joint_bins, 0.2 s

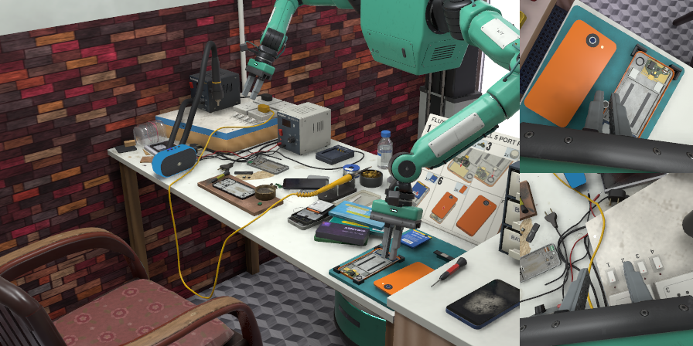R joints 51 84 -76 132 -137 55 58, 466 -373 188, 50 4 -87, 8 -100 0, 45. L joints 65 72 -99 88 -120 46 64, 566 586 57, 31 19 -93, 52 -85 0, 9. Torso joints 732. Base. Camera 1414 1669 872, -39 -83 -40, -89 45 -4

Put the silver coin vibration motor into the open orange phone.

128 128 128 128 128 128 128 105 130 107 134 105 133 140 135 16 128 128 128 128
